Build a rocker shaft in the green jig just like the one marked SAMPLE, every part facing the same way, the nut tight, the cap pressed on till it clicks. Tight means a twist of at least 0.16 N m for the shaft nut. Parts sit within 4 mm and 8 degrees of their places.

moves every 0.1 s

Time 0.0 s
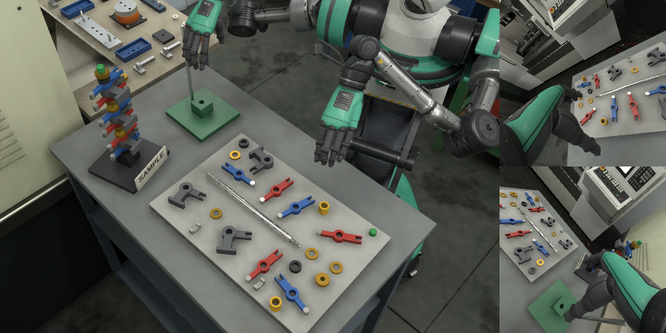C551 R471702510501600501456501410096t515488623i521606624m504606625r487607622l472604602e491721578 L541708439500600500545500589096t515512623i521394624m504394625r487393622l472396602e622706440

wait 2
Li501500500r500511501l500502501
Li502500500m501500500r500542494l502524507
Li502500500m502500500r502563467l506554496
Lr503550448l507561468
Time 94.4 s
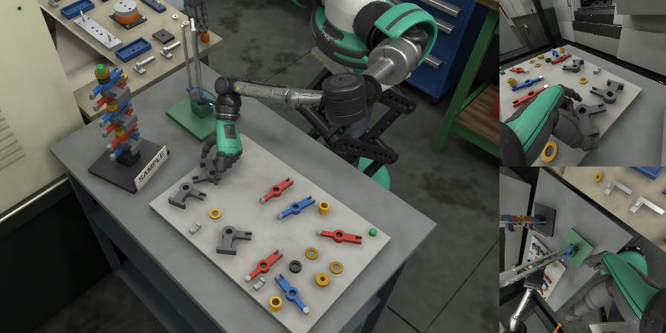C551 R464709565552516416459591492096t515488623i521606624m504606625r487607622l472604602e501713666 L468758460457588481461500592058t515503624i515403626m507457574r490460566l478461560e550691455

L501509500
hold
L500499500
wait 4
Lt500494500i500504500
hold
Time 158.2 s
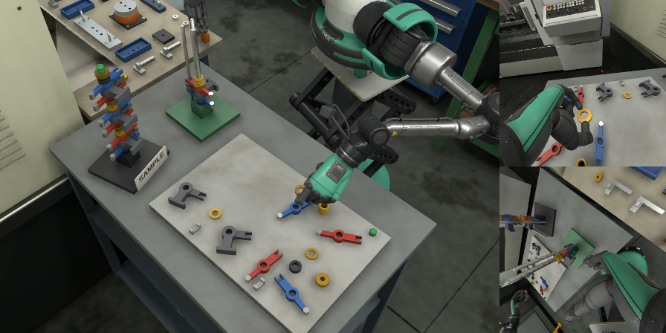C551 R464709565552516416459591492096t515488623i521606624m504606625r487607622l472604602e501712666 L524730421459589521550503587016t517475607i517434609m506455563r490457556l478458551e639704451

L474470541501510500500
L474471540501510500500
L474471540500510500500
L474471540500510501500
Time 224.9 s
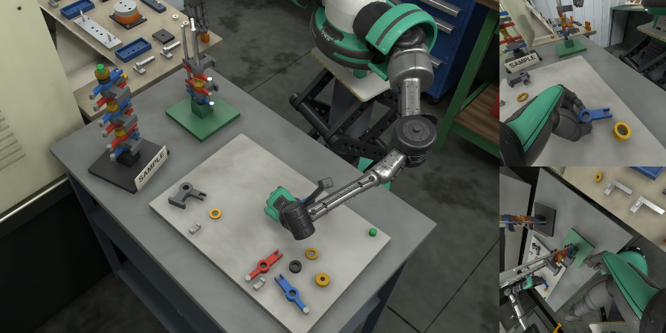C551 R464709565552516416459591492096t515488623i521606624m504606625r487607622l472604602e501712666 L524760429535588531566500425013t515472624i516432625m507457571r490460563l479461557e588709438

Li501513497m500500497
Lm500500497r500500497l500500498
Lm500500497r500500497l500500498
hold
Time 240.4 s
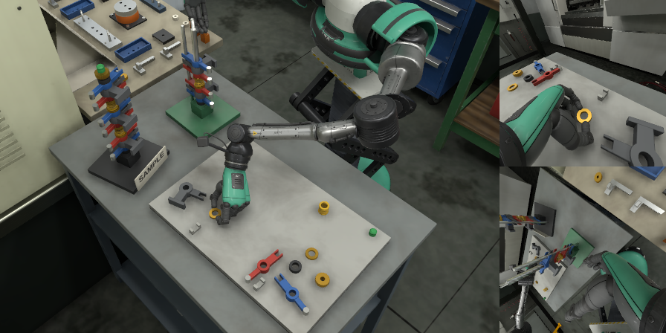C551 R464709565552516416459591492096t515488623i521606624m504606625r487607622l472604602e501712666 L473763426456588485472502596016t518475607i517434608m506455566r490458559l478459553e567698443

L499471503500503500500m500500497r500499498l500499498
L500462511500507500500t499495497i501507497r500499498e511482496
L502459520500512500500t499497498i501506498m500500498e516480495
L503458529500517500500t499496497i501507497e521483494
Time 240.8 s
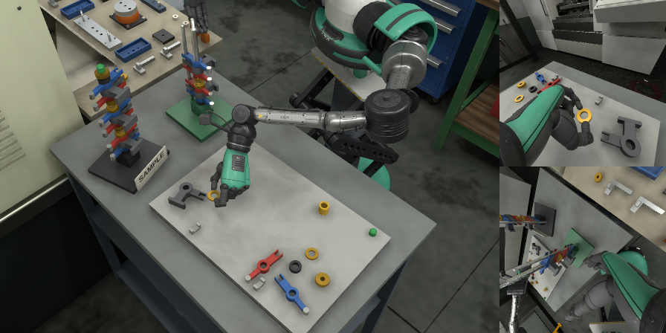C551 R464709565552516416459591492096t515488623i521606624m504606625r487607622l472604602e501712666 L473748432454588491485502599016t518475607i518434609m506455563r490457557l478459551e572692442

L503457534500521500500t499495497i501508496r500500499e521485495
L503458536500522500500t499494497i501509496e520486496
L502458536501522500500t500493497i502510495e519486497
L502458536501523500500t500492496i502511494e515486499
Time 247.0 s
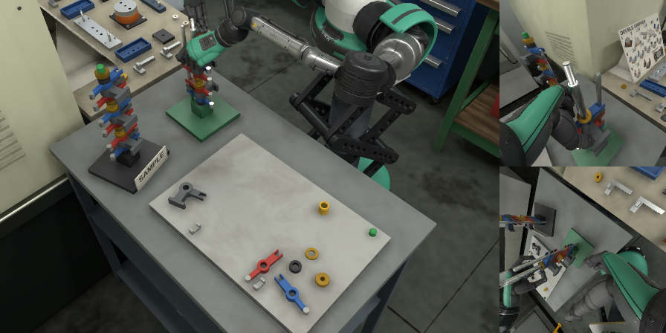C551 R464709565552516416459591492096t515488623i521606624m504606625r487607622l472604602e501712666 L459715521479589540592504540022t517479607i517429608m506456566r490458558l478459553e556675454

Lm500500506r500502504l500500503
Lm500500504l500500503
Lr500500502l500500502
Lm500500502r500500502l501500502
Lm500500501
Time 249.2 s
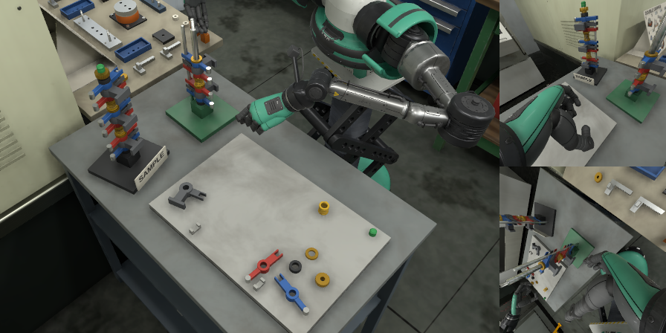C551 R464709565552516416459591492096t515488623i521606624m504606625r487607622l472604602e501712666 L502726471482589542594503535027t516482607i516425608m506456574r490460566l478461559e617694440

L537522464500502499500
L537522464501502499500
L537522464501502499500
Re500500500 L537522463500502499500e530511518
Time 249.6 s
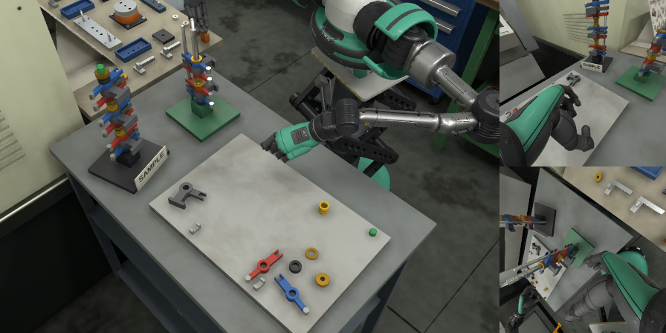C551 R464709565552516416459591492096t515488623i521606624m504606625r487607622l472604602e501712666 L518735457483588544595502533027t516482607i516425608m506456574r490460566l478461559e634699447

L537522463500503499500
L537521464
L537523464500502499500
L537523464501502499500
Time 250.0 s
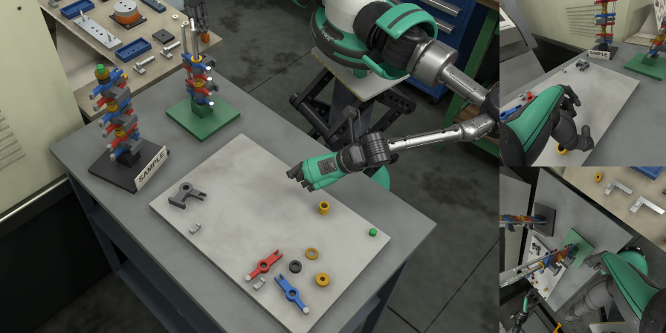C551 R464709565552516416459591492096t515488623i521606624m504606625r487607622l472604602e501712666 L533744441485588544595501530027t516482607i516425608m506456574r490460566l478461559e643702454

L533520468501502499500
L526515474e506504504
L517510484e503504502
L507504493499501499500e501502501
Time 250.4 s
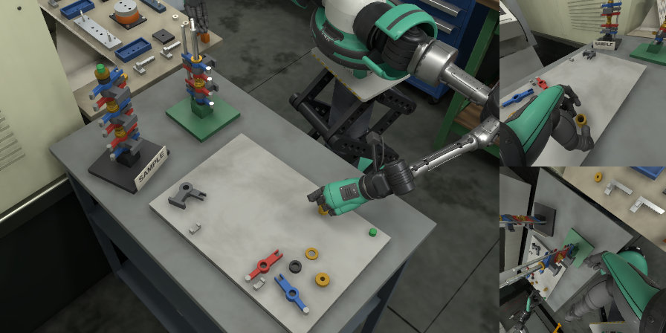C551 R464709565552516416459591492096t515488623i521606624m504606625r487607622l472604602e501712666 L545751430486588546596500528027t516482607i516425608m506456574r490460566l478461559e646704457

Le499500500
hold
hold
hold
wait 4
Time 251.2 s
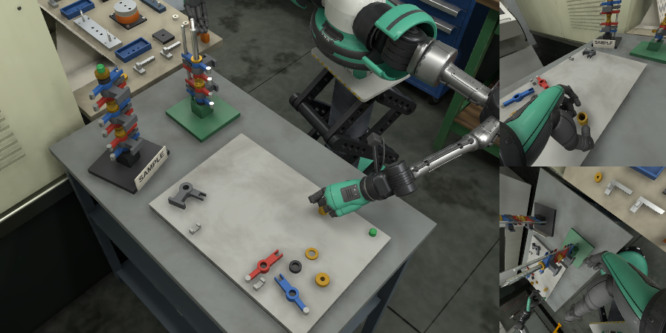C551 R464709565552516416459591492096t515488623i521606624m504606625r487607622l472604602e501712666 L545751430487588545596500527027t516482607i516425608m506456574r490460566l478461559e646704457

hold
L499500499
hold
L500500500
hold
L500501500
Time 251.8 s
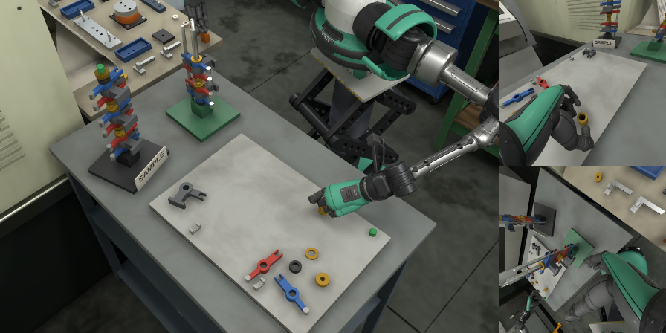C551 R464709565552516416459591492096t515488623i521606624m504606625r487607622l472604602e501712666 L545751430487588545596500527027t516482607i516425608m506456574r490460566l478461559e646704457

L496508498
L493516497
L493520497
L496520497
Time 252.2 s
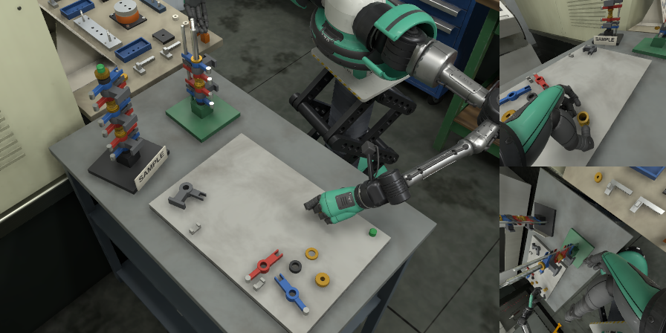C551 R464709565552516416459591492096t515488623i521606624m504606625r487607622l472604602e501712666 L542758429488588545596499527027t516482607i516425608m506456574r490460566l478461559e644703454

L498518499
L500515500
L500509500
hold
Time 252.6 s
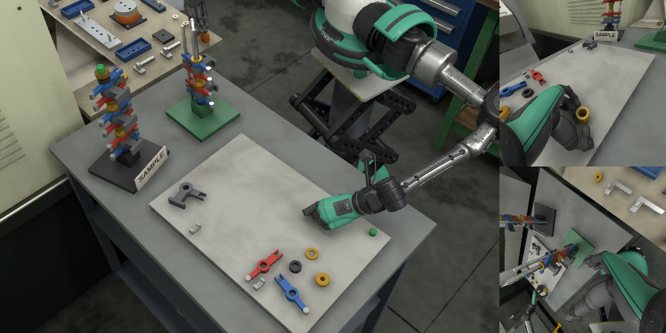C551 R464709565552516416459591492096t515488623i521606624m504606625r487607622l472604602e501712666 L542763428488588545596500527027t516482607i516425608m506456574r490460566l478461559e642703453

hold
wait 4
Lt501495500i501505500
hold
Li501505500
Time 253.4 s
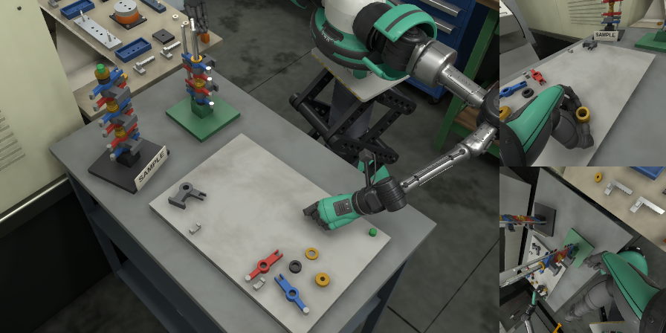C551 R464709565552516416459591492096t515488623i521606624m504606625r487607622l472604602e501712666 L542763428487588545596500528020t517478607i517429608m506456574r490460566l478461559e642703453

Li500505500
Li500505500
Lt500498499i500505500
Lt500496499i500505500
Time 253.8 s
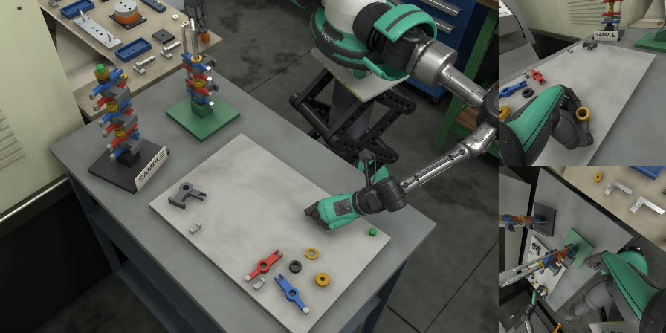C551 R464709565552516416459591492096t515488623i521606624m504606625r487607622l472604602e501712666 L542763428487588545596500528015t517476606i517435608m506456574r490460566l478461559e642703453

Lt500496500i500505500
Li500501500
Lt500499500i500502499
Lt501497498i501504497m500500497r500500498l501500498
Lt501495498i501506497r500500497
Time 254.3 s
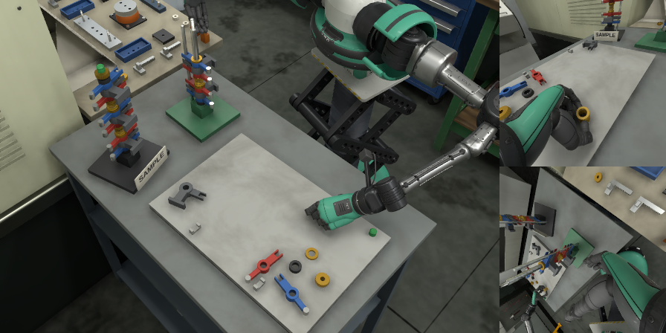C551 R464709565552516416459591492096t515488623i521606624m504606625r487607622l472604602e501712666 L542763428487588545596500528012t517474606i518436608m506456573r490460565l478461559e642703453

Lm500500497r500500497l501499497
Lt500495498i501508497m500500497r500500497
Lm500500497r500500497l500500498
Lm500500497r500500497l500500498
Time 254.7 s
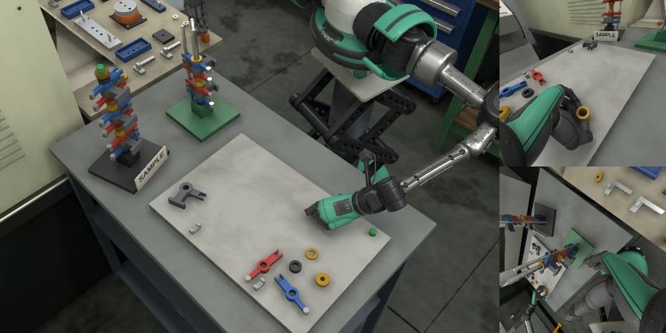C551 R464709565552516416459591492096t515488623i521606624m504606625r487607622l472604602e501712666 L542763428487588545596500528012t518473607i518436608m506456569r490460562l479460556e642703453

hold
Lm500500497r500499497l500499498
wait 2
Lm500499497r500499498l500499498
hold
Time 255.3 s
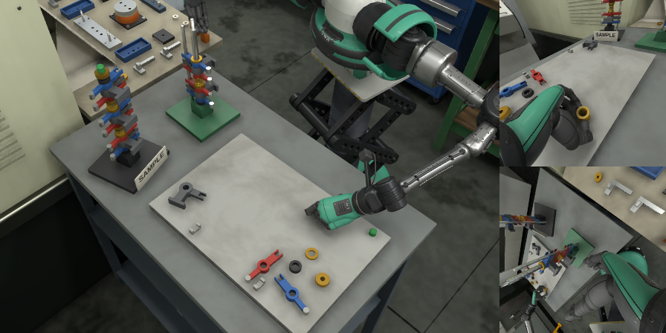C551 R464709565552516416459591492096t515488623i521606624m504606625r487607622l472604602e501712666 L542763428487588545596500528012t518473607i518436608m506456565r490459558l478459553e642703453

L500494500
L500483500t499495497r499499499l500500499
L497472503
L492466509
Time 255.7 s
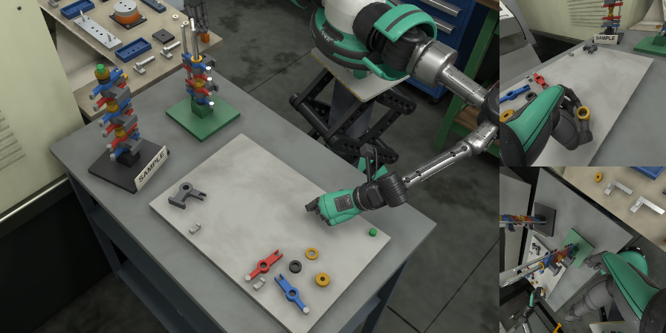C551 R464709565552516416459591492096t515488623i521606624m504606625r487607622l472604602e501712666 L541757429487588545596500528012t517472607i517436608m506455563r490458556l478458551e643703454

L485464516500499500500
L477464524501498500500
L472464529501498500500
L471465530
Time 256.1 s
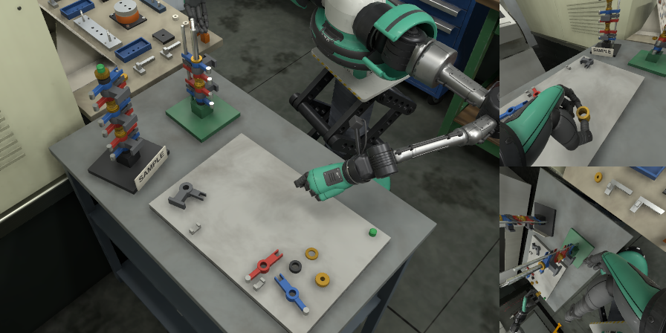C551 R464709565552516416459591492096t515488623i521606624m504606625r487607622l472604602e501712666 L533742438486588545595500530012t517472607i517436608m506455563r490458556l478458551e642701453

L471465531500499500500
L471465531500498500500
L471464531
L470464530500498501500
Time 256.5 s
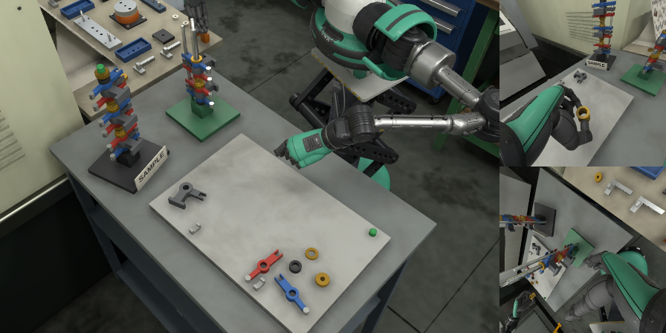C551 R464709565552516416459591492096t515488623i521606624m504606625r487607622l472604602e501712666 L521727451486588545595499532012t517472607i517436608m506455563r490458556l478458551e634699447

L470465530500498501500
L471465531500498500500e468487486
Re501498501 L471465531e466482487
L471464530500498501500
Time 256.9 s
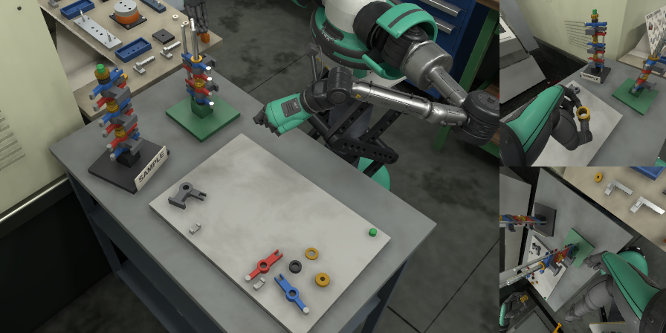C551 R464708565552516416459591492096t515488623i521606624m504606625r487607622l472604602e501712666 L508713464485588544594499534012t517472607i517436608m506455563r490458556l478458551e621693441

L471465530
L471465531501498500500
L471465530
L471465530500498500500e459472502
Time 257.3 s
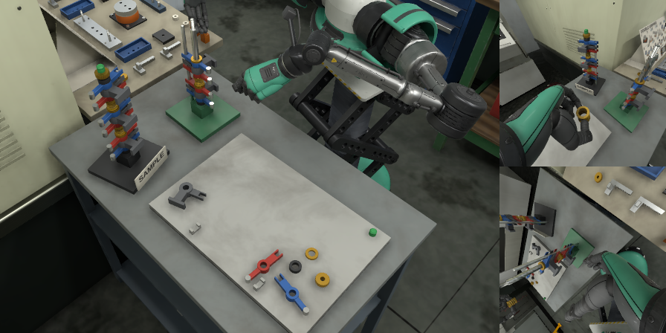C551 R464709565552516416459591492096t515488623i521606624m504606625r487607622l472604602e501712666 L496698476484588544593499536012t517472607i517436608m506455563r490458556l478458551e604685439

L471464531
L471465531500498501500
L470469531500498501500
L469472532
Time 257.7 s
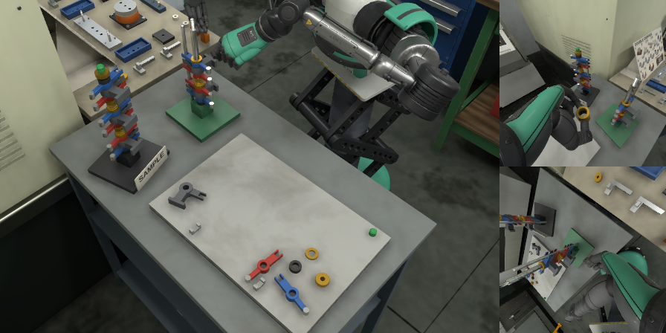C551 R464709565552516416459591492096t515488623i521606624m504606625r487607622l472604602e501712666 L484684489482588543592499539012t517472607i517436608m506455563r490458556l478458551e587673442

L469478533500499500500e462475519
L468485534
L468492534500499501500
L469498534500499501500
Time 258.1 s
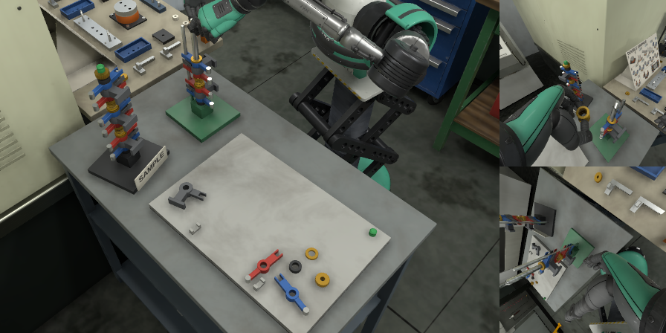C551 R464709565552516416459591492096t515488623i521606624m504606625r487607622l472604602e501712666 L470677503482588543592499539012t517472607i517436608m506455563r490458556l478458551e571665450

L472501530
L476503525
L484503516e486495512
L494501507
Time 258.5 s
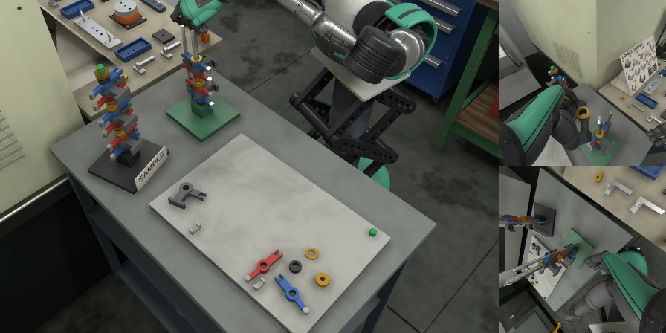C551 R464709565552516416459591492096t515488623i521606624m504606625r487607622l472604602e501712666 L460678514482589543592499540012t517472607i517436608m506455563r490458556l478458551e560662458

L500499501
hold
hold
hold
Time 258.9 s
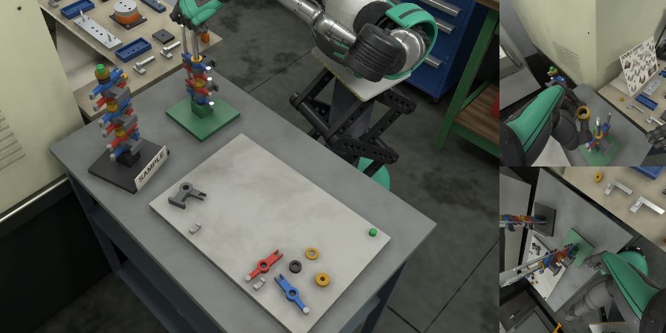C551 R464709565552516416459591492096t515488623i521606624m504606625r487607622l472604602e502712666 L460678514482588543592500540012t517472607i517436608m506455563r490458556l478458551e560662458

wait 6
L501499500
hold
hold
hold
L499500507
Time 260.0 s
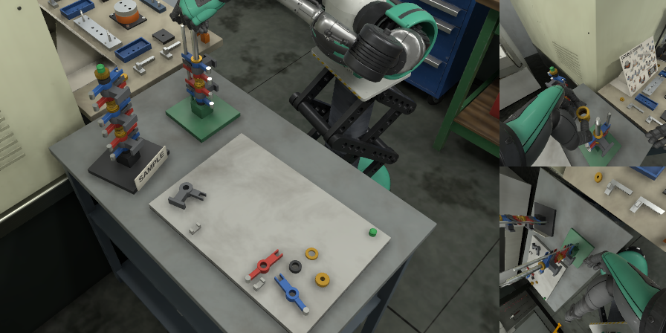C551 R464709565552516416459591492096t515488623i521606624m504606625r487607622l472604602e501712666 L460678514481588543592500540012t517472607i517436608m506455563r490458556l478458551e561662458

L498501515501500501500
L498502519
L499503517500500501500
L500506510500500501500t499496498i501507497r500499500
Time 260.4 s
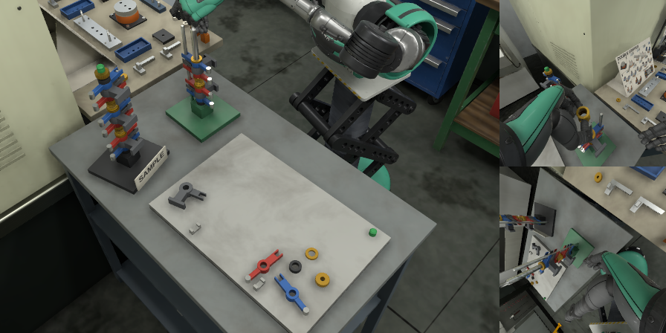C551 R464709565552516416459591492096t515488623i521606624m504606625r487607622l472604602e501712666 L459679520481588544592500540012t517472607i517436608m506455563r490458556l478458551e558661460

L500510504
L500515500
L500517500
L501519500
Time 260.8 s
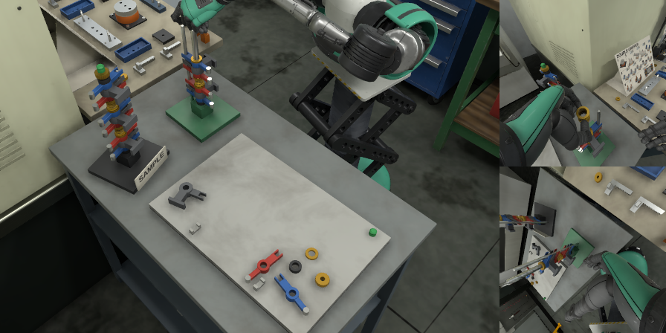C551 R464709565552516416459591492096t515488623i521606624m504606625r487607622l472604602e501712666 L459685522480588544592501540012t517472607i517435608m506455563r490457556l478458551e558663459

L501520500e502504496
L501526500e502506495
L500531500e501507495
L500538500
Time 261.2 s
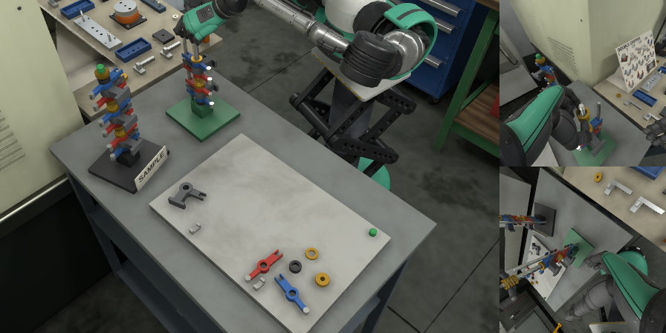C551 R464709565552516416459591492096t515488623i521606624m504606625r487607622l472604602e501712666 L459696522480588544592501540012t517472607i517435608m506455563r490457556l478458551e558666457

L501539500
L501533500
L501524500
L501516500
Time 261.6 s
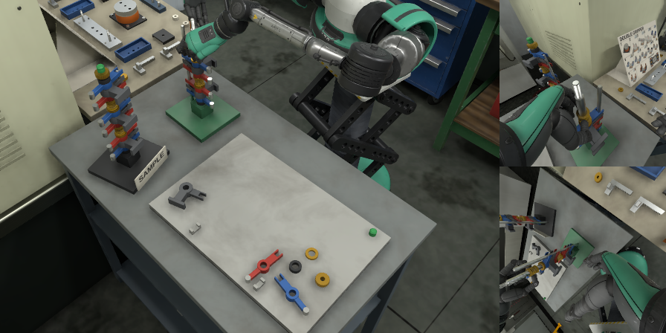C551 R464709565552516416459591492096t515488623i521606624m504606625r487607622l472604602e501712666 L459708521480588544592501540012t517472607i517435608m506455563r490457556l478458551e558670455

L501512500
L500506500
hold
hold
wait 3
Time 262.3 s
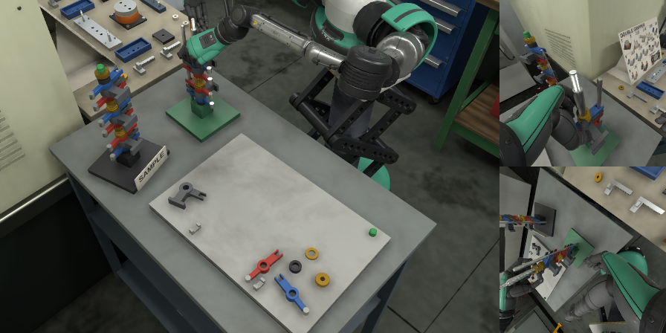C551 R464709565552516416459591492096t515488623i521606624m504606625r487607622l472604602e501712666 L459713521480588544592501540012t517472607i517435608m506455563r490457556l478458551e557672454

hold
Lt500498499i501504499
Lt501500500i500501500
Lt500501500i500499500
Lt500502500i500498500
Lt499503500i500498499
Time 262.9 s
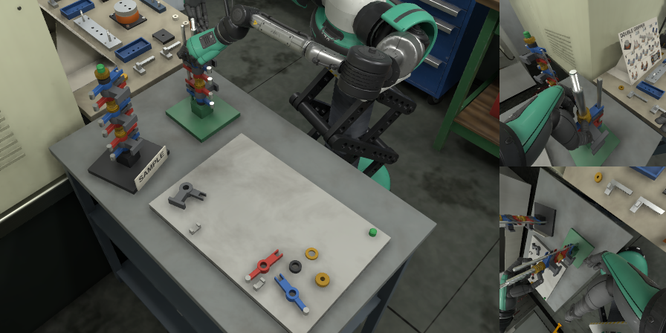C551 R464709565552516416459591492096t515488623i521606624m504606625r487607622l472604602e501712666 L459713521480588544592501540014t517474607i517434609m506455563r490457556l478458551e557672454

Lt499503500i499497500
Lt499508500i499491499m500501504r500502503l500501503
Lm500502507r500503504
Lm500501508r500500505l501502506
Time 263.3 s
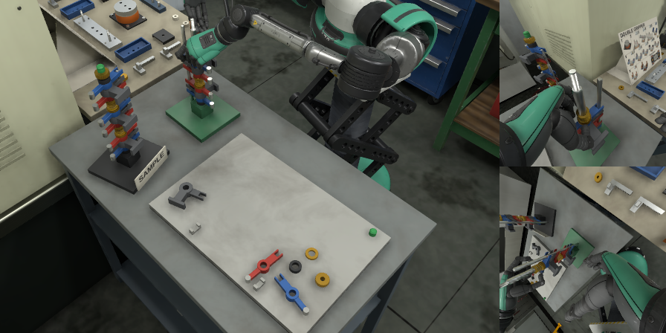C551 R464709565552516416459591492096t515488623i521606624m504606625r487607622l472604602e501712666 L459713522480588544592501540025t516482607i516425607m506457568r490459559l478459554e557672454

Lm500500506r500500503l501501503
Lm500499504r500500502l500500503
Lr500500502l500500502
Lm500500502r500500502
Lr500500502
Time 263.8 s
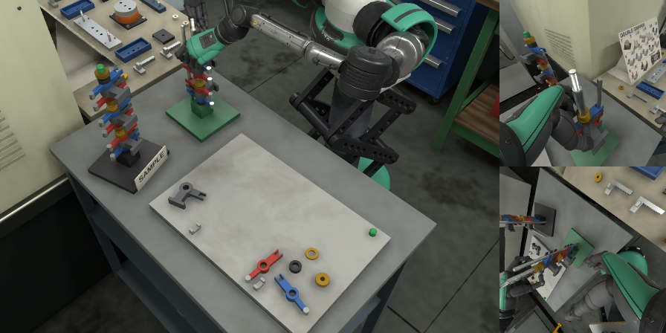C551 R464709565552516416459591492096t515488623i521606624m504606625r487607622l472604602e501712666 L459713522480588544592501540027t516482607i516424607m506456573r490459563l478460558e557672454

L502494497r500500502l501500501
L504485492r500500502e508495497
L508479482e516493493
L514479470r500501501l500501501
